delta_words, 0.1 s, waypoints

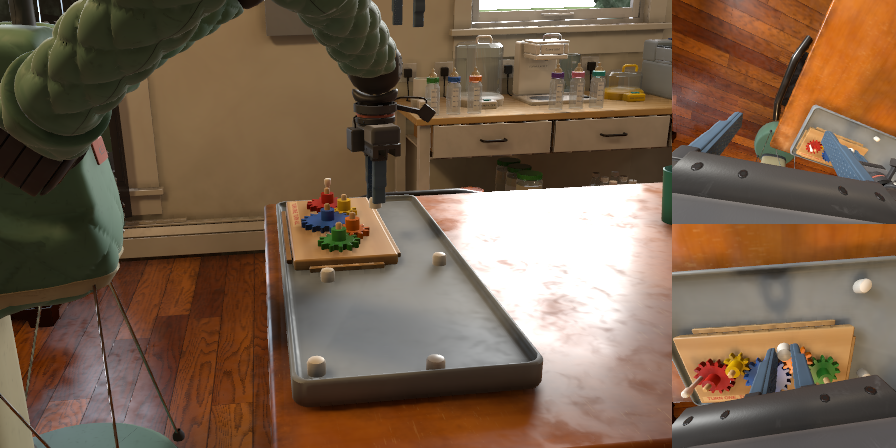R 59 317 1104, 0 100 -1, 27 -1 -96, 19. L 147 53 1488, 0 100 0, 26 0 -96, 110. Camera 420, -1 32 95, 100 3 0

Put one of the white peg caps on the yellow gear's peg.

R left 39 up 11 away 60 tipaway 1 close 19 L near 1 tipaway 0
